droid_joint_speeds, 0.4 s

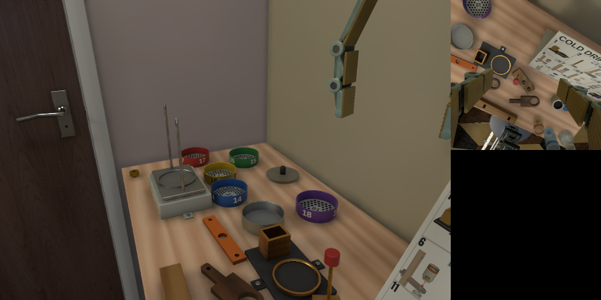R joints -20 34 100 -1 47 0, 752 264 1149, 0 -1 -100, 36 -93 1, 122. Torso joints 236. Camera 408 -43 1273, 31 87 -39, 94 -35 -3

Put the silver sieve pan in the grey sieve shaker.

[-0.28, 0.14, -0.06, -0.01, -0.09, 0.08, 0.31, 0.000]
